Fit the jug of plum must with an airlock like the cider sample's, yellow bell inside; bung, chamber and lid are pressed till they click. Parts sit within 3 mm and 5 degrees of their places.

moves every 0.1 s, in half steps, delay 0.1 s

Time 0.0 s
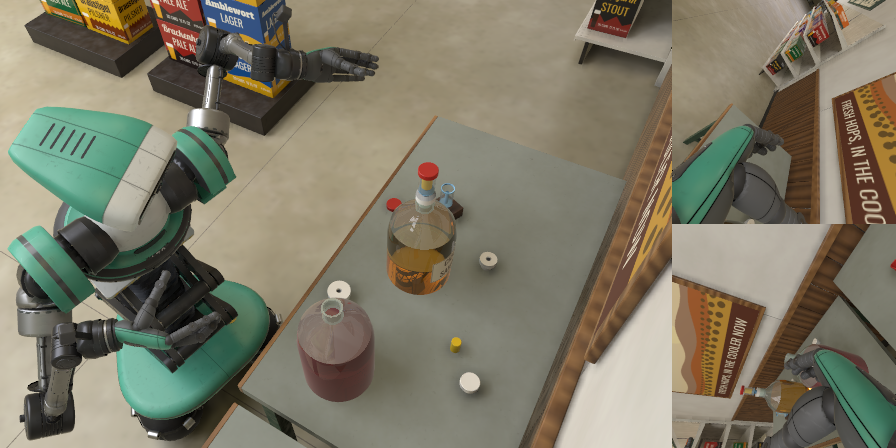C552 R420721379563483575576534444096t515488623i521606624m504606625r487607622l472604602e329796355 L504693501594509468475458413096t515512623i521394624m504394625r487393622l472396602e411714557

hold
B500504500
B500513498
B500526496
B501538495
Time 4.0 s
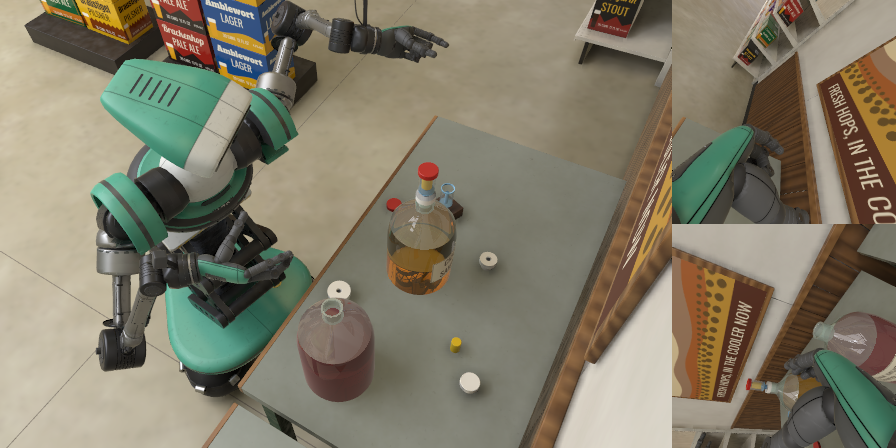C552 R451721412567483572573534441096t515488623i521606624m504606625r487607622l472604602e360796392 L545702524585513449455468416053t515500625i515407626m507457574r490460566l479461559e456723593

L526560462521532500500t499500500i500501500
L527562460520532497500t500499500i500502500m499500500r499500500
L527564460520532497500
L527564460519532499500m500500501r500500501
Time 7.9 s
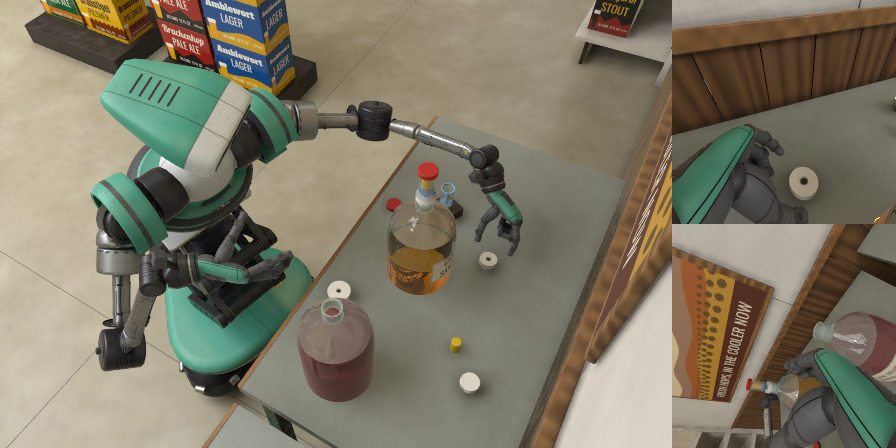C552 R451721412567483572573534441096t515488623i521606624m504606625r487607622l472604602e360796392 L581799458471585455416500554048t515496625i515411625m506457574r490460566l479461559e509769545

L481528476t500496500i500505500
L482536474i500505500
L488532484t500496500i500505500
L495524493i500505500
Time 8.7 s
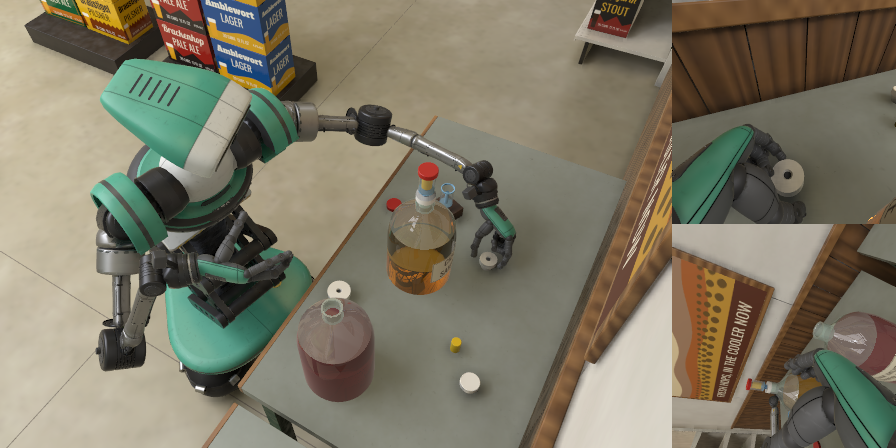C552 R451721412567483572573534441096t515488623i521606624m504606625r487607622l472604602e360796392 L578808454471585455416500554036t515490625i515421625m506457574r490460566l479461559e508773545

Lt500496500i500505500
L500500500t500496500i500505500
Lt500496500i500505500
Lt500495500i500505500
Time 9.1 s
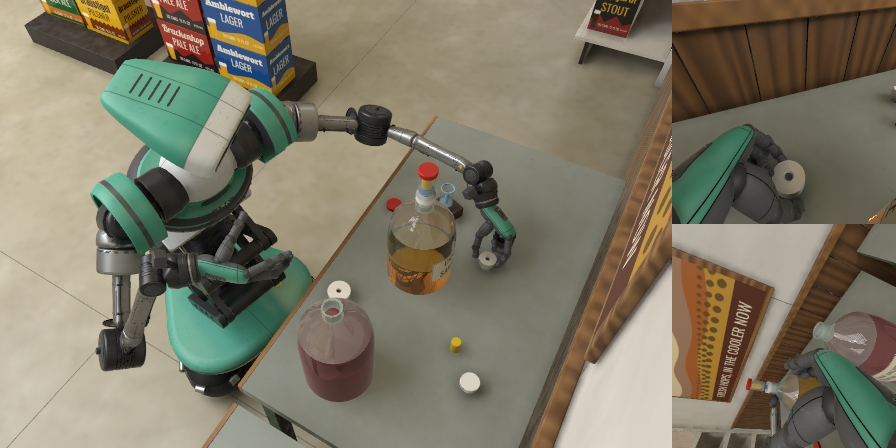C552 R451721412567483572573534441096t515488623i521606624m504606625r487607622l472604602e360796392 L578808454471585455416500554030t515486625i515426625m506457574r490460566l479461559e508773545

Lt500495500i500505500
Lt500497499i500503499m500500499r500500499
Lt500496499i501504499m500500497r500500497l500499498
L498496499t500494499i501506499l500500498
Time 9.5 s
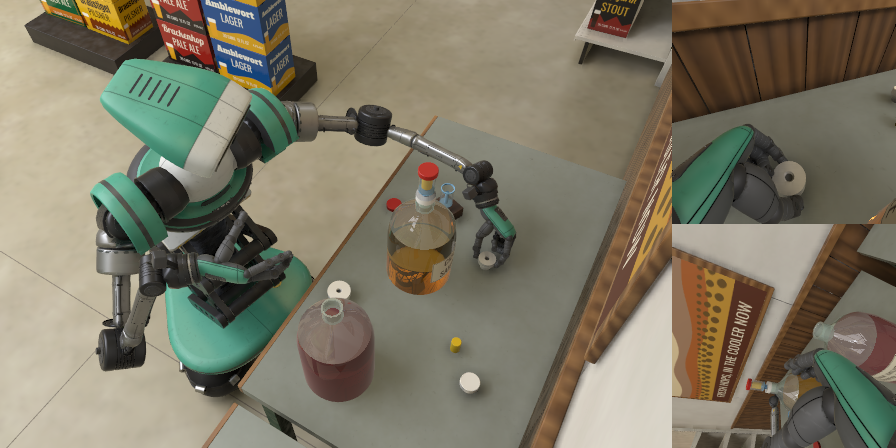C552 R451721412567483572573534441096t515488623i521606624m504606625r487607622l472604602e360796392 L578808454471585455416500554026t515484625i515429626m507457574r490460566l479461559e508773545

L498486499m500500497r500500497l500500497
L499470502i500506499m500500497r500500497l500499498
L500452500
L499438497500498500500
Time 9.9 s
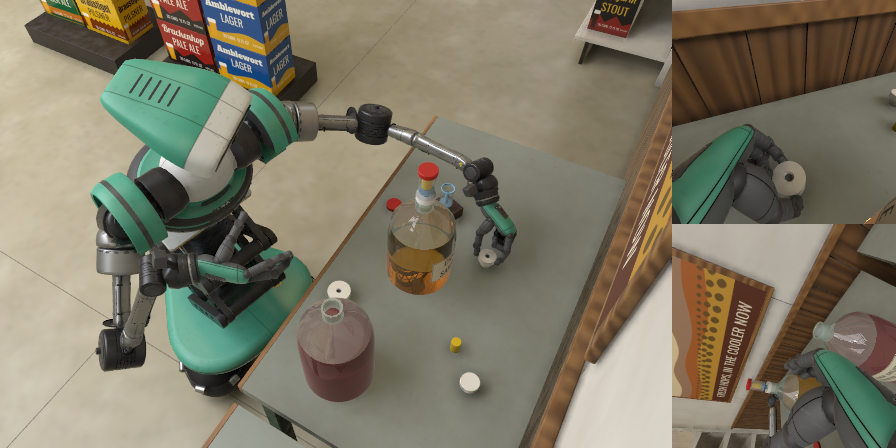C552 R451721412567483572573534441096t515488623i521606624m504606625r487607622l472604602e360796392 L578804454471585455416500554025t515483624i515430626m507456570r490460562l478460556e509772545

L497422494m500500499r500499499l500500499
L494408490502498501500
L493400484
L489396478503498499500
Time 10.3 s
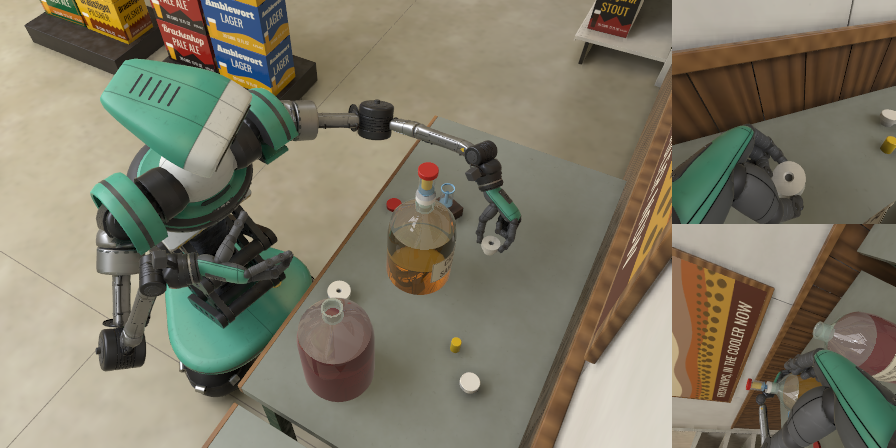C552 R451721412567483572573534441096t515488623i521606624m504606625r487607622l472604602e360796392 L578790452472585455415500553025t515483624i515430625m507456569r490459561l478460555e510767544

L484398471
L481400464500498500500
L477404460
L471406454502500501500
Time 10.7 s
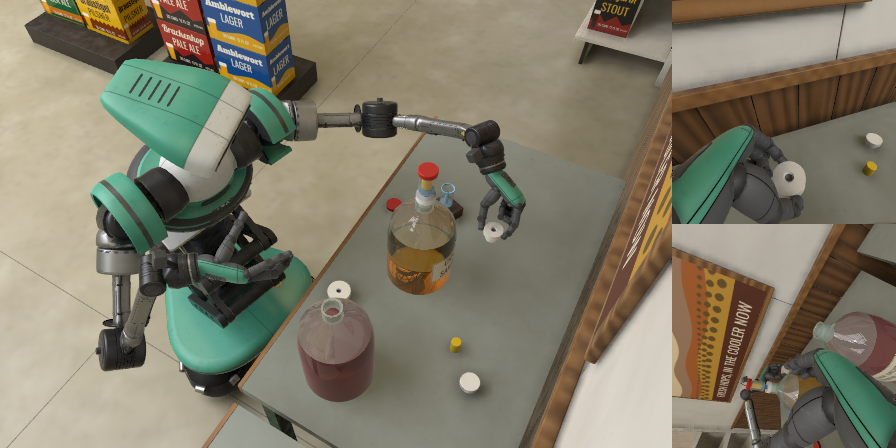C552 R451721412567483572573534441096t515488623i521606624m504606625r487607622l472604602e360796392 L575768446473585456415499552025t515483624i515430625m507456569r490459561l478460555e513760537

L464410450
L459414445
L453422444
L445428442
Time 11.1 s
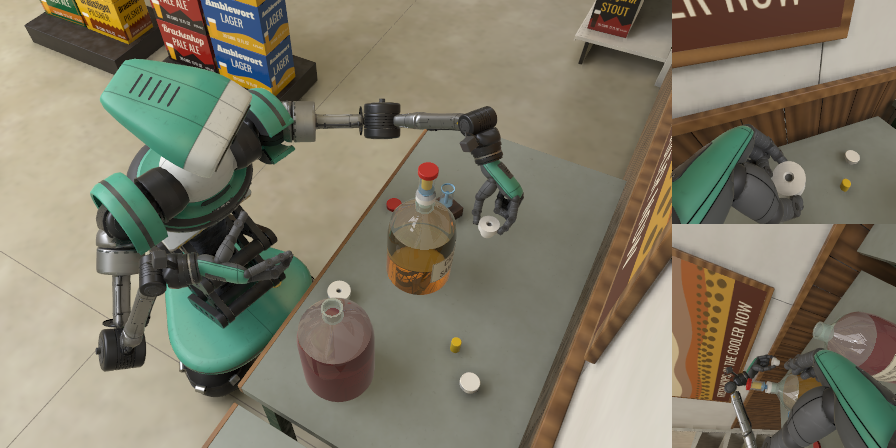C552 R451721412567483572573534441096t515488623i521606624m504606625r487607622l472604602e360796392 L566747434472586457415499552025t515483624i515430625m507456569r490459561l478460555e514752526

L437436440
L433442440500502500500
L426452440500504500500
L420460442500504500500
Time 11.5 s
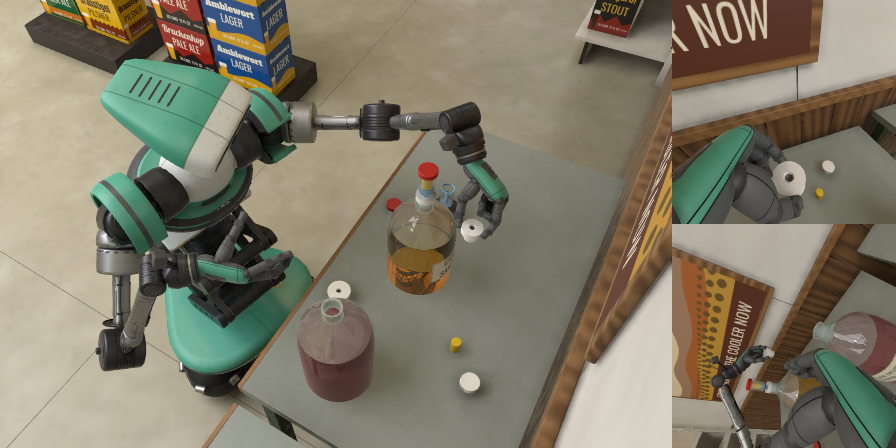C552 R451721412567483572573534441096t515488623i521606624m504606625r487607622l472604602e360796392 L553734422472586457415498553025t515483624i515430625m507456569r490459561l478460555e513745516

L415468443500504500500
L411476446500506500500
L406484450498506499500
L403492456497506501500
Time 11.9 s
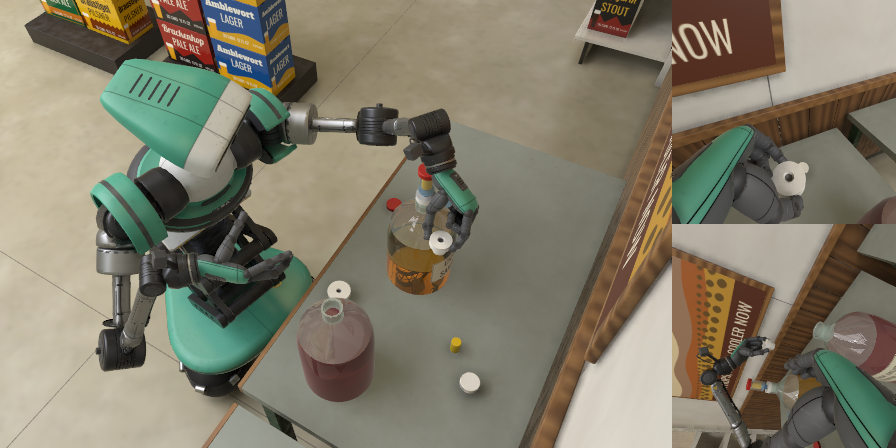C552 R451721412567483572573534441096t515488623i521606624m504606625r487607622l472604602e360796392 L537729411471586458417499555025t515483624i515430625m507456569r490459561l478460555e511741508

L402498459499506502500
L401504461500508500500
L400508463498508499500
L402512466497508501500
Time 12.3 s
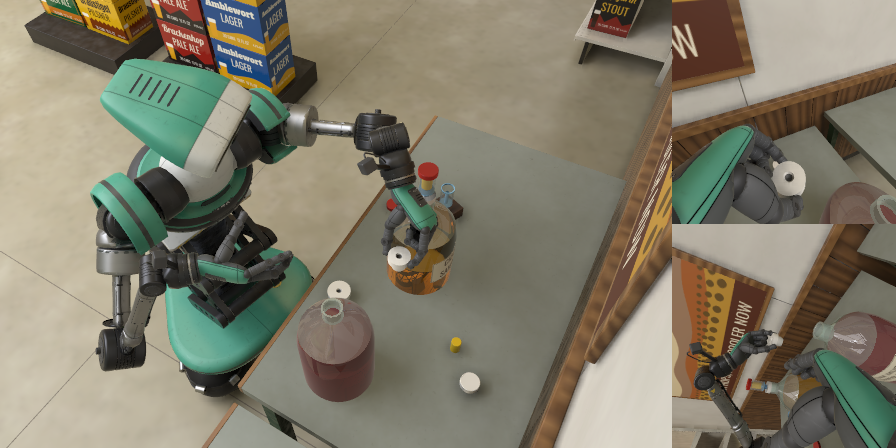C552 R451721412567483572573534441096t515488623i521606624m504606625r487607622l472604602e360796392 L516728402469586459419499559025t515483624i515430625m507456569r490459561l478460555e509741503

L411514471499508502500
L422516475499508502500
L440514480499508502500
L458510486498506499500
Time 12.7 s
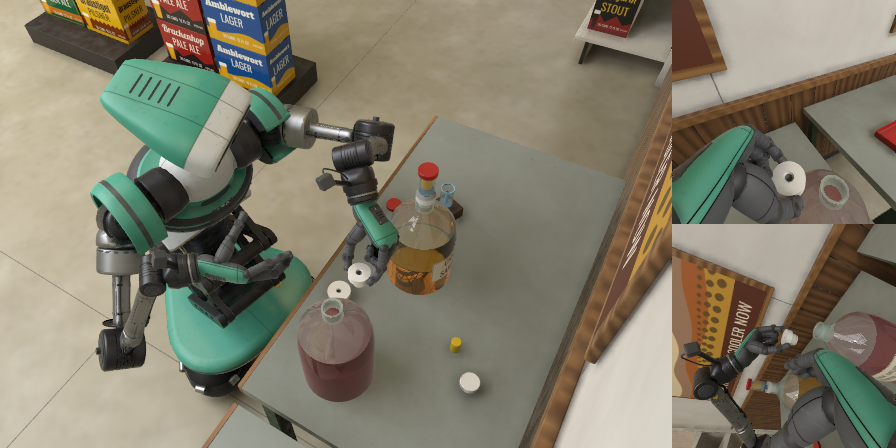C552 R451721412567483572573534441096t515488623i521606624m504606625r487607622l472604602e360796392 L495732395466585460423500564025t515483624i515430625m507456569r490459561l478460555e507742498

L478504495
hold
hold
L500500500
hold
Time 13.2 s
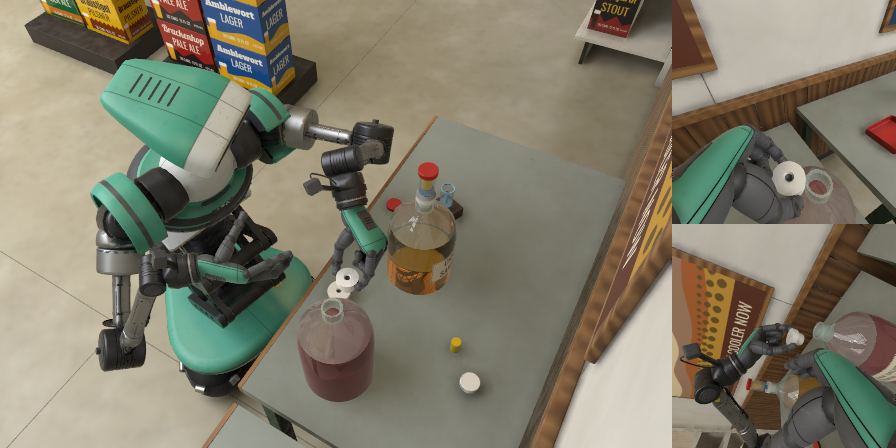C552 R451721412567483572573534441096t515488623i521606624m504606625r487607622l472604602e360796392 L491733394466585460424500565025t515483624i515430625m507456569r490459561l478460555e506743497

hold
hold
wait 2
L482500483
L466502467
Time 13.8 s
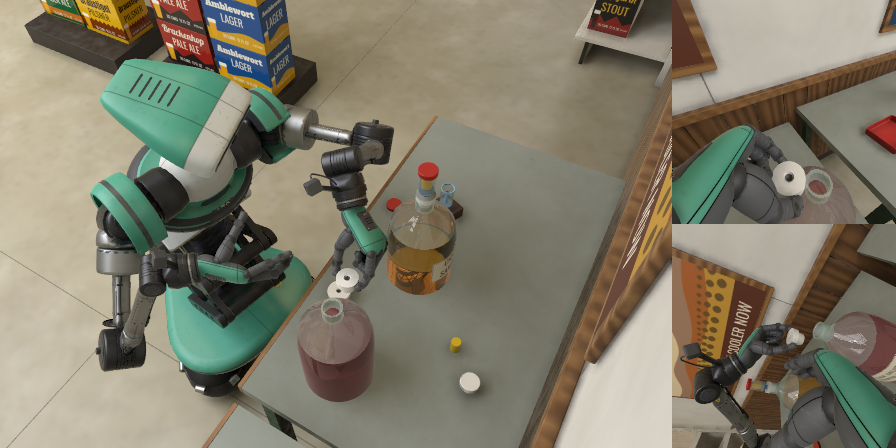C552 R451721412567483572573534441096t515488623i521606624m504606625r487607622l472604602e360796392 L491733393466585460424500565025t515483624i515430625m507456569r490459561l478460555e506743497

L460506462
L468506466
L479508479
L490512490e494512490
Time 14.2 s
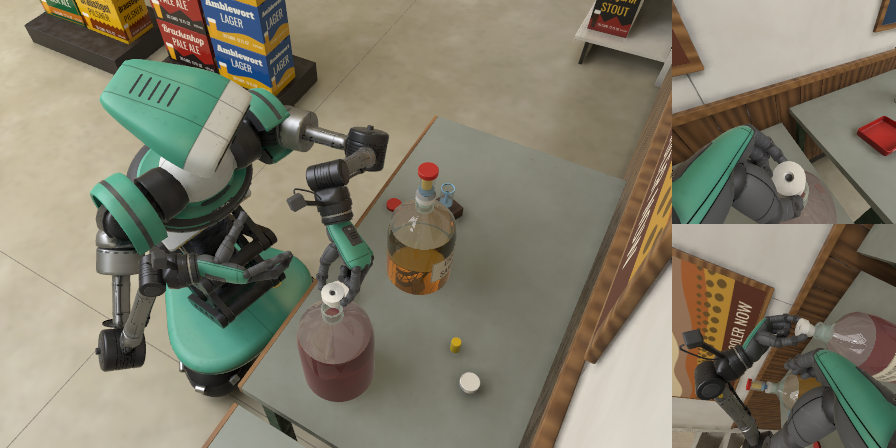C552 R451721412567483572573534441096t515488623i521606624m504606625r487607622l472604602e360796392 L484734386466585460424500565025t515483624i515430625m507456569r490459561l478460555e503742490

L497516498
L498518499
L500522500
L500522500
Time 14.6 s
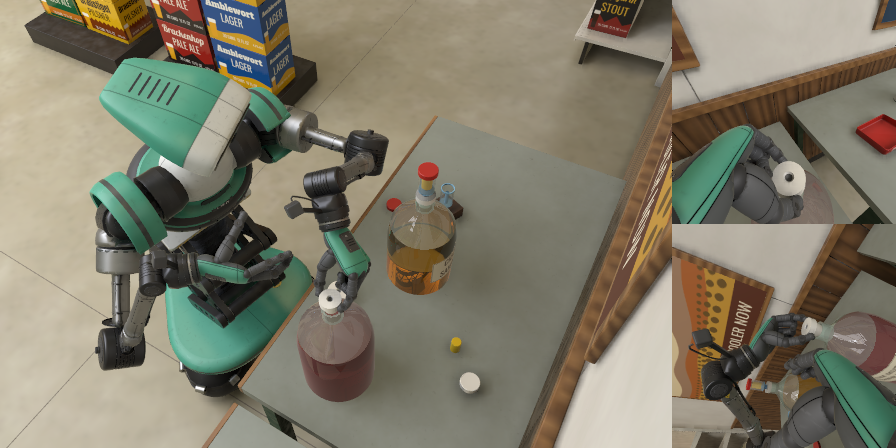C552 R451721412567483572573534441096t515488623i521606624m504606625r487607622l472604602e359796392 L483737385466585460424500565025t515483624i515430625m507456569r490459561l478460555e502744489

L499520502
L499516502
hold
hold
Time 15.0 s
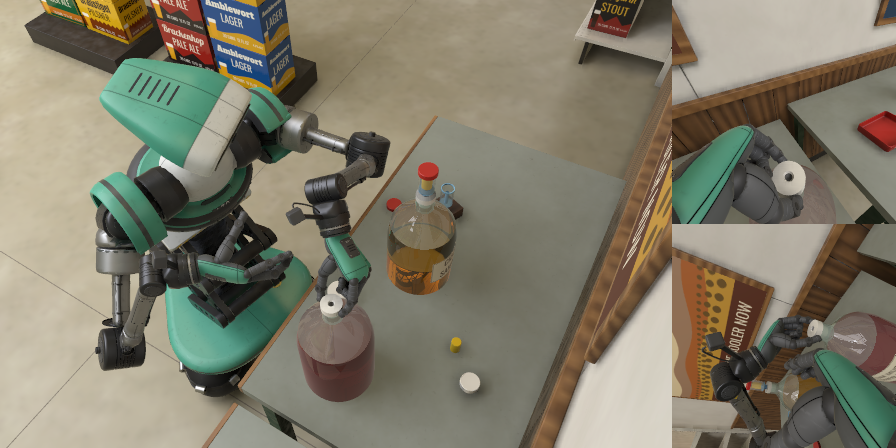C552 R451721412567483572573534441096t515488623i521606624m504606625r487607622l472604602e359796392 L483742385466585460424500565025t515483624i515430625m507456569r490459561l478460555e503747490

Lt499496500i500505500
L498498499t500499500i500502500
Lt500501500i500499500
Lt500501500
L499498502t500502500i500498500
Lt500503500i500498500
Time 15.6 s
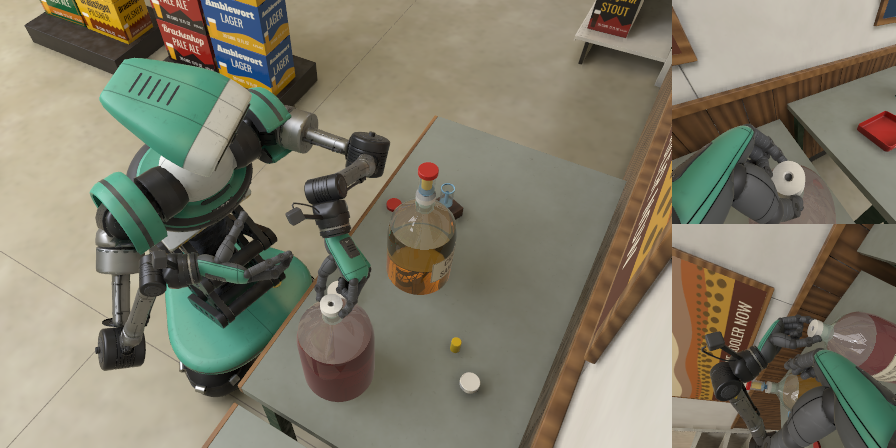C552 R451721412567483572573534441096t515488623i521606624m504606625r487607622l472604602e359796392 L483742385466585460424500565027t515484624i515428626m507456568r490459561l478460555e503746490

L500494500t500506500i500493500m500500501r500500501l500500501
L500488500t500506500i500490500m500500503r500500502l500500502
L501476498507500495500t500503500i500492500m500500504l501501503
L503468495516500488500t500500499m500500504r500500502
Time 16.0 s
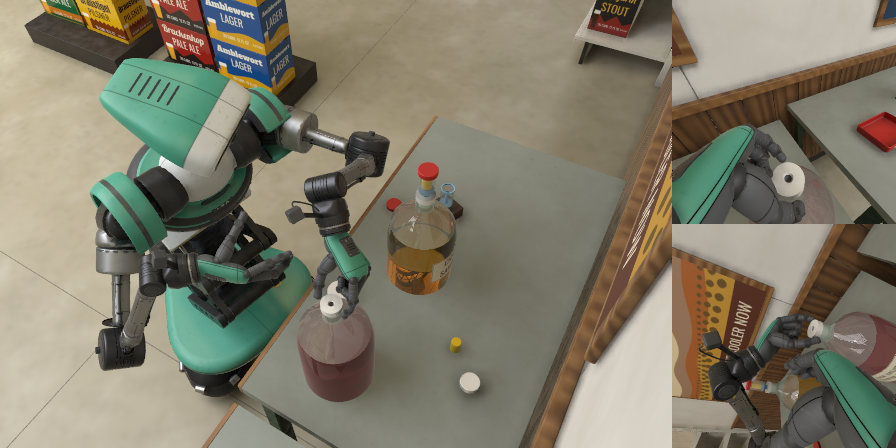C552 R451721412567483572573534441096t515488623i521606624m504606625r487607622l472604602e359796392 L483740385466585460424500565037t515490624i515420626m507457570r490459562l478460556e503746490

L504472489519500483500t500499500r500500502l501501502
L509484484519500483500m500500502l500500502
L511490483519500483500r500500502
L513492484518500485500
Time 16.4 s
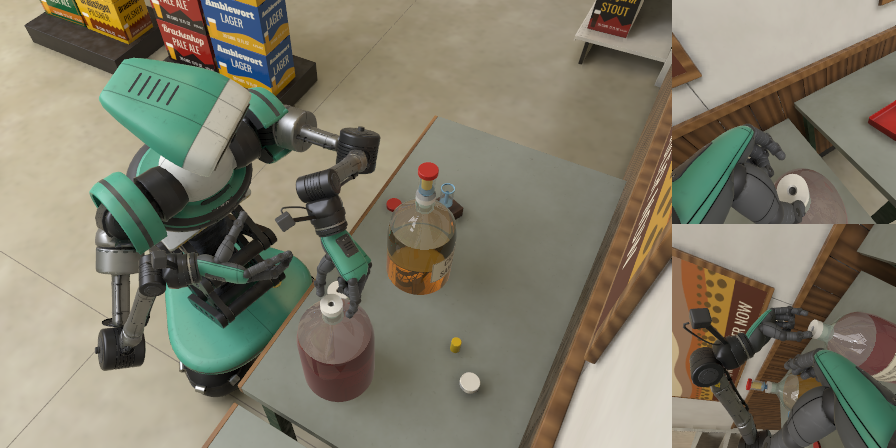C552 R451721412567483572573534441096t515488623i521606624m504606625r487607622l472604602e359796392 L484736383475592471425500566037t515489624i515418626m507457573r490459564l479461559e498737484

L512498482519500483500
L513506480520500481500r500501501
L508512486514500487500
L503516495
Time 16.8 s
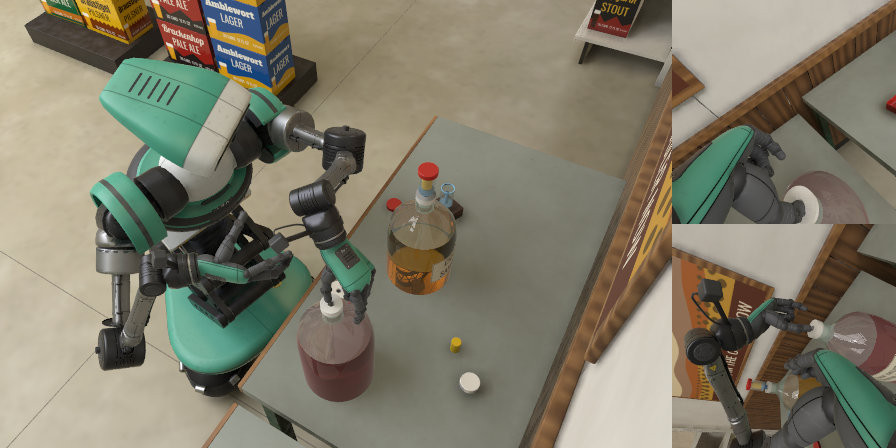C552 R451721412567483572573534441096t515488623i521606624m504606625r487607622l472604602e359796392 L488736379487598486425500566037t515489624i515418626m507457574r491460566l479461560e490730478

L502520501
L501526503
L500534500t499500500
L502542497501500498500t497501500
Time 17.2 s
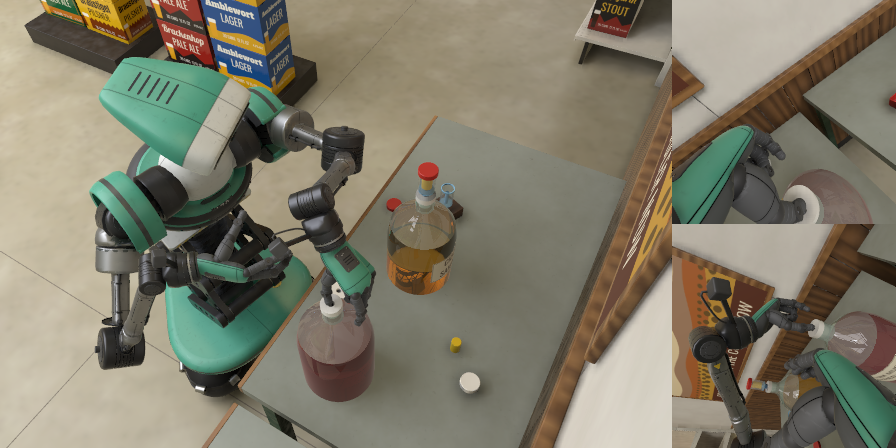C552 R451720412567483572573534441096t515488623i521606624m504606625r487607622l472604602e359796392 L488738380488598486425500566036t517488624i515418626m507457574r491460566l479461560e489730477

L501546494
Lt495503501
L503534490t494505502
L501518489t493506502
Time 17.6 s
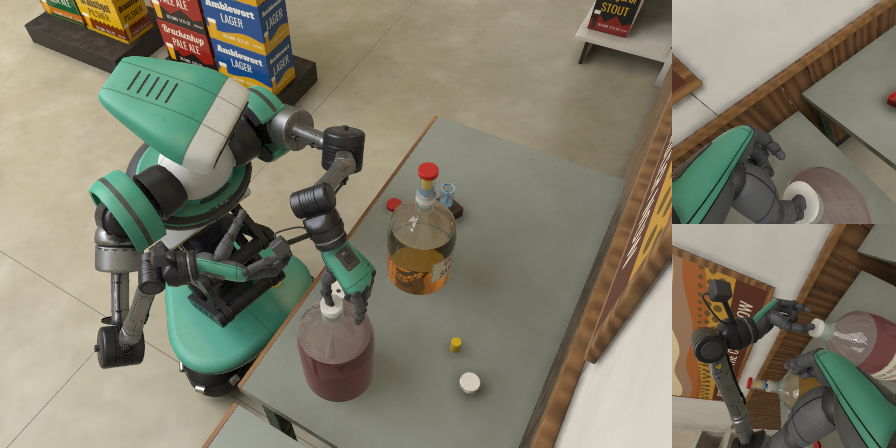C552 R451720413567483572573534441096t515488623i521606624m504606625r487607622l472604602e359796393 L488738381486598487425498566033t519485623i515418626m507457574r491460566l479461560e490731478

L500498491t492506502
L500476496t492506501
L500462500
L498458503t500501500
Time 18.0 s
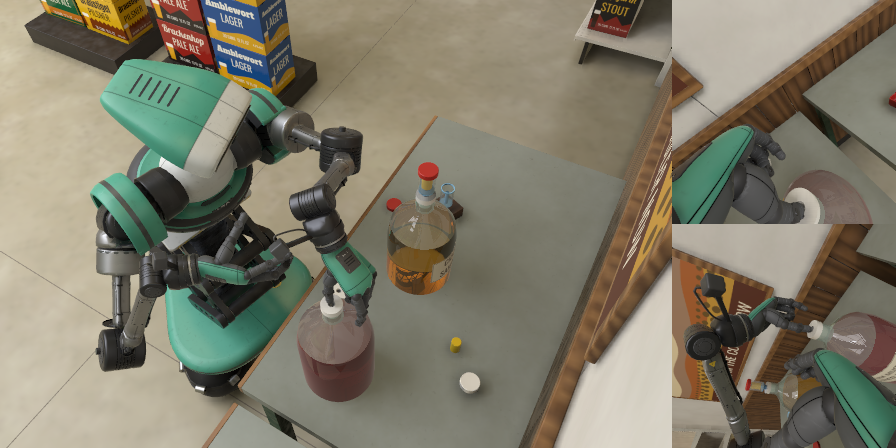C552 R451721412567483572573535441096t515488623i521606624m504606625r487607622l472604602e359796392 L489737379487598488425498566038t512490625i515418626m507457574r491460566l479461560e488729476

L497476501t503498499
Lt504497499
Lt503498499
hold
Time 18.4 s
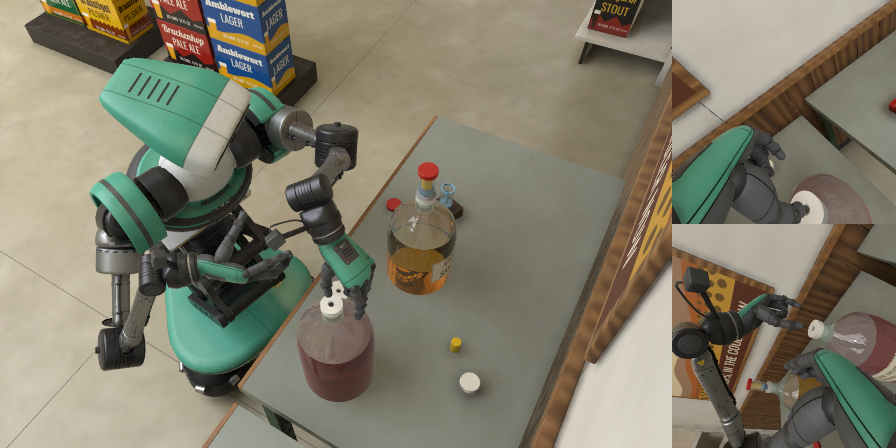C552 R451721412567483572573534441096t515488623i521606624m504606625r487607622l472604602e359796392 L488731379489598487425500566037t514489624i515418626m507457574r491460566l479461560e486725476

hold
L499500502
Li501499500m500500501
Lt500505501i502493501m499499512
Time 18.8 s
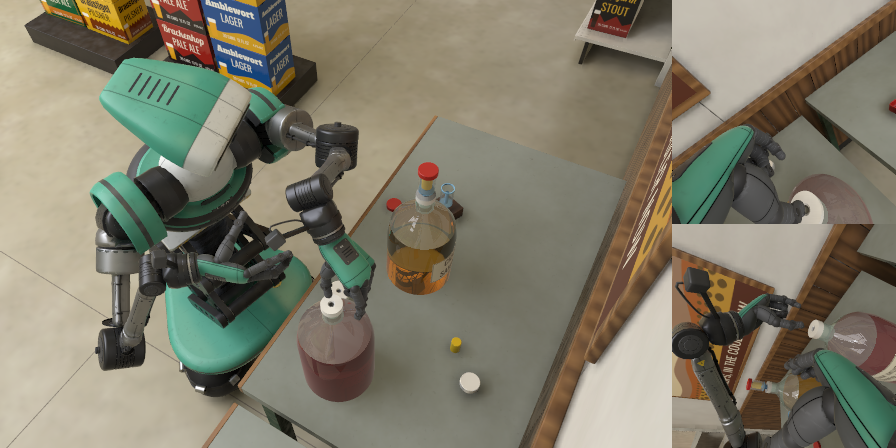C552 R451721412567483572573534441096t515488623i521606624m504606625r487607622l472604602e359796392 L488731379489598487425500566037t515489624i515418626m507457574r491460566l479461560e486725476

Lt500514501i505485500m498489532
Lt500520500i506481499m499460547
Lt500518498i507484498m500441538
Lm502453520
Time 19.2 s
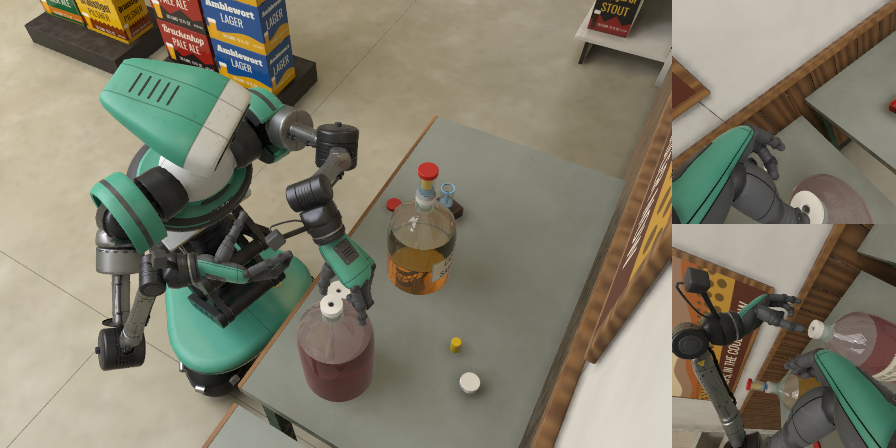C552 R451721412567483572573534441096t515488623i521606624m504606625r487607622l472604602e359796392 L488731379489598487425500566072t515505625i520400626m504436616r491460566l479461560e486726476

Lm502470503
Lm501489499
hold
R495500493500502500500 L499502511500496500500t500495501i500505501m500506499
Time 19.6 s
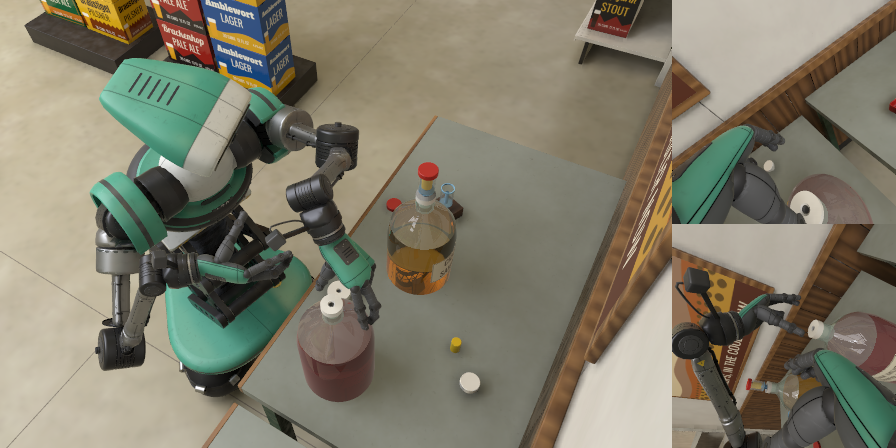C552 R451721412567483572573534441096t515488623i521606624m504606625r487607622l472604602e359796392 L488731379489598487425500566096t515512623i524394624m507395626r491460566l479461560e486726476

R486500476500508500500 L499506531497490501500t500489501i500511501m500512500
R477500460500514500500 L499508559493484501500t500487501i500512500m500512500
R467500448500520500500 L498510586491478500500t500487500i500511500m500513500e563510567
R467500448500520500500 L499512605493474501500t500495500i500502500m500502500
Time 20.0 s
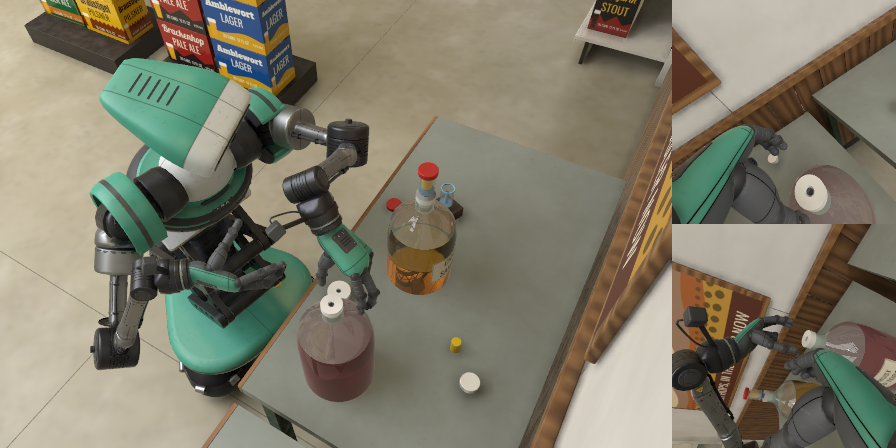C552 R449721407571483569570534437096t515488623i521606624m504606625r487607622l472604602e356796393 L488733385490598484420502561083t515502624i524405626m507405625r491460566l479461560e492728481

R474500456500516500500 L500510612492472502500t500493500i500503500m500504500r500500499l500500499e555504583
R484500471500510500500 L505508615492474502500t500496500i500502500m500502500r499500500l501500500e547486597
R493498487 L509506615492474502500t500496500i500504500m500505500e536472612
R498498499 L515506618494474503500i500501500m500501500e525470612
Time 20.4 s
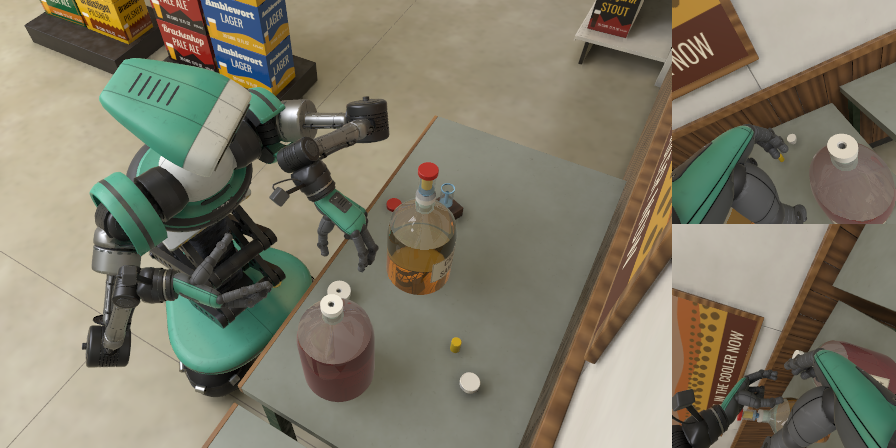C552 R443721397578483560562534429096t515488623i521606624m504606625r487607622l472604602e351797394 L489735411494596474409506542067t515493624i524411625m506411625r490460566l479461559e504728500

L520506616494476503500t501491500i500504500m500504500r500499499l500500499e518480613
L525510615495476502500t500499500i500502500m500502500r500499500l499500500e513496608
L530510611495478502500t500496500i500502500m500503500l499500500e510512602
L536512609496478503500t500504500i500501500m499500500r500500501l500500501
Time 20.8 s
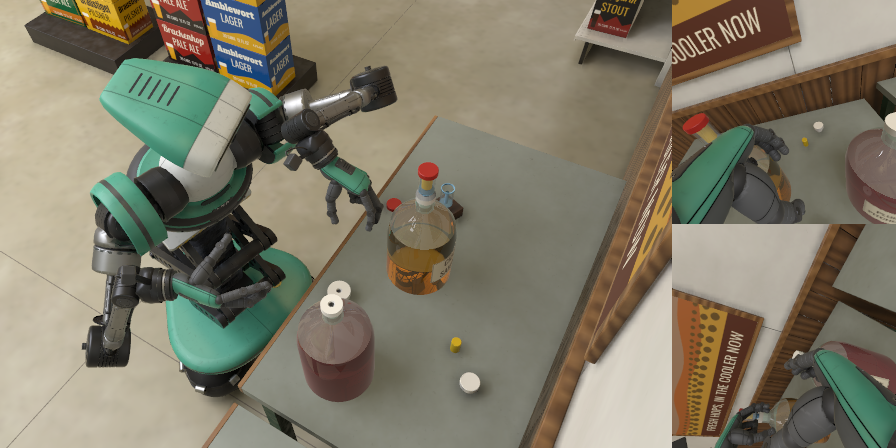C552 R443721397578483560562534429096t515488623i521606624m504606625r487607622l472604602e351797394 L494737435498595467403506524059t515488624i524414625m506415625r490459566l478461559e509724523

L544516607496478503500t500503500m500499500
L550522603496480503500m500499500
L555524599495480502500
L558528594495480502500
